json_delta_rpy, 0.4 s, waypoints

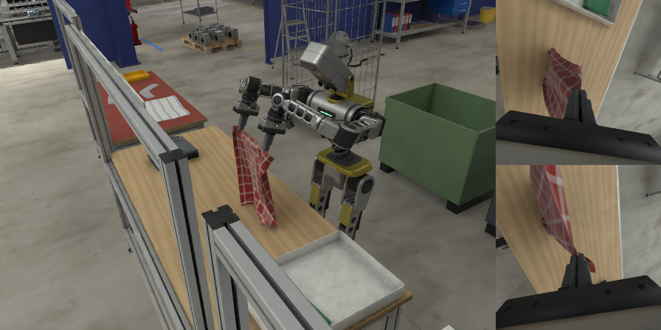R 478 -173 1211, 37 -5 -93, 92 -10 37, 2. L 503 56 1211, 37 -4 -93, 92 -10 38, 3. Base. Camera 1315 1222 1977, -45 -73 -51, -83 55 -6

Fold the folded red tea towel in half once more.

{"right": {"position": {"x": 43.9, "y": 0.3, "z": 33.5}, "rotation": {"roll": -0.5, "pitch": -6.5, "yaw": 0.1}, "grip": 0.03}, "left": {"position": {"x": 43.8, "y": -0.4, "z": 34.1}, "rotation": {"roll": -0.7, "pitch": -6.2, "yaw": 0.0}, "grip": 0.05}}
